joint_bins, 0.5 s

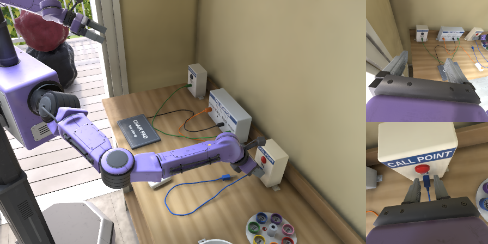R joints 147 104 36 73 63 54 -13, 479 -757 60, 61 -29 -74, -43 -90 0, 35. L joints 154 51 59 133 78 40 43, 448 29 340, 64 -58 -50, -67 -74 0, 94. Torso joints 724. Camera -266 -1039 852, 60 51 -62, 66 -75 2

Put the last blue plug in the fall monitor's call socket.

124 131 138 133 121 135 128 108 128 129 128 128 128 128 127 255 128
